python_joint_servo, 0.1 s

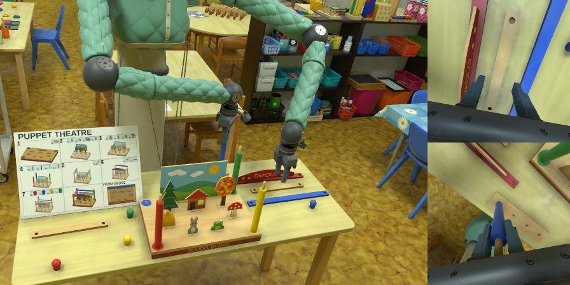R joints 66 7 -102 99 -117 79 47, 550 220 175, 0 0 -100, 76 -65 0, 23. L joints 60 56 -97 90 71 -59 -51, 711 423 71, 0 -1 -100, 100 -4 0, 50. Torso joints 911. Camera 1790 -391 1006, -77 35 -53, 35 93 11
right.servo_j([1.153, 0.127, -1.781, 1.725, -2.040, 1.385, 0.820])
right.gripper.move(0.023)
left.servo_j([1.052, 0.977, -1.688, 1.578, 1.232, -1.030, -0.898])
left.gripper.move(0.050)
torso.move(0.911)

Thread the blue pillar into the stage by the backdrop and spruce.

right.servo_j([1.162, 0.128, -1.774, 1.735, -2.029, 1.395, 0.822])
right.gripper.move(0.001)
